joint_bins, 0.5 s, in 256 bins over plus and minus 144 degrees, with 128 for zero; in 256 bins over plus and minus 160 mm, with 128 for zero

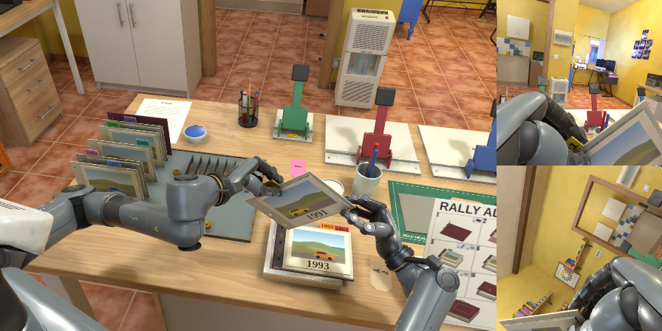R joints 28 40 8 75 140 -72 17, 615 -247 266, -31 91 30, 95 26 17, 13, tips 17 32 123, 25 61 125, 6 61 125, -13 40 67. L joints 58 31 -54 123 8 -84 117, 558 -100 295, 44 -65 -62, -90 -36 -26, 0, tips 16 -41 123, 24 -56 125, 6 -56 124, -14 -43 56. Torso joints 554. Base. Camera 12 -329 870, 66 37 -65, 50 -86 3

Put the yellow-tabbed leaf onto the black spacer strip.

128 128 128 128 128 128 128 0 128 129 128 128 122 128 128 125 128 128 128 128 128 128 128 128 128 128 128 0 128 128 128 128 128 128 128 128 128 128 128 128 128 128 128 128
